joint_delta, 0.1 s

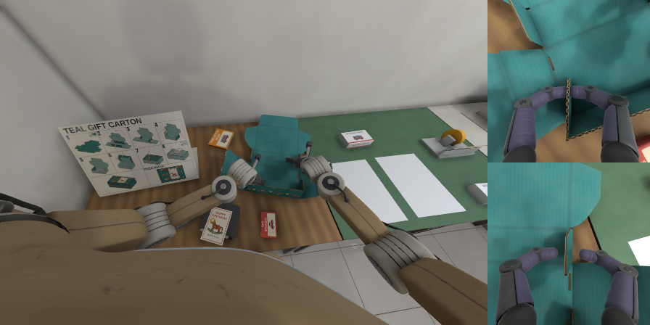R joints 31 5 -45 65 4 -51 128, 569 -124 51, 67 6 -74, 8 -100 0, 30, tips 0 -24 129, 0 23 129. L joints 17 0 -47 84 16 -72 107, 440 63 37, 48 -9 -87, -25 -97 -4, 0, tips 0 8 127, 0 -7 128. Torso joints 579. Base. Head 14 55. Camera 85 17 658, 56 14 -82, 24 -97 0

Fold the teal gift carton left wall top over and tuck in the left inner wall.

R499493495460509537498494t500504501i500496501 L498498498481500511503500t500488492i500522487 B500500500
